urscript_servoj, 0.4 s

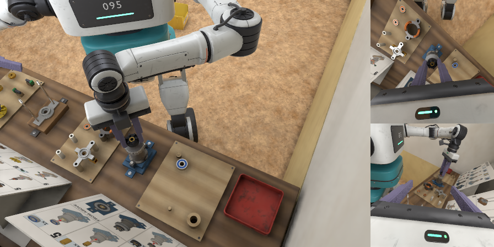R joints -21 59 53 118 -42 91 -57, 304 -285 223, 20 91 -36, 98 -17 11, 128. L joints 100 11 -85 84 -81 98 -94, 450 0 119, -1 0 -100, -20 98 0, 32. Torso joints 254. Camera 842 119 788, -53 3 -85, 14 99 -6
servoj([-0.3696, 1.0369, 0.9315, 2.0677, -0.7284, 1.5811, -0.9943]) # right
rq_move(0) # right
servoj([1.7419, 0.1924, -1.4787, 1.4745, -1.4089, 1.7110, -1.6421]) # left
rq_move(191) # left
set_torso([0.254])

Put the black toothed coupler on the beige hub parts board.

servoj([1.7688, 0.1971, -1.5135, 1.4786, -1.3804, 1.6807, -0.7592]) # left
rq_move(255) # left
